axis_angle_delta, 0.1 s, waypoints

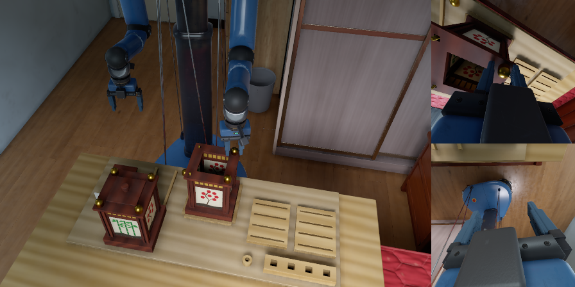R 311 -225 984, 0 0 -100, 0 -100 0, 94. L 538 184 997, 0 0 -100, -12 99 0, 35. Base. Camera 1406 153 1940, -69 -2 -72, -3 100 0

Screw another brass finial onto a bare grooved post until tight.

right position: -0.1 0.0 0.0; rotation: 0.82 -0.57 0.00 0.3
left position: -0.1 0.0 1.0
base: 0.0 0.0 0.1
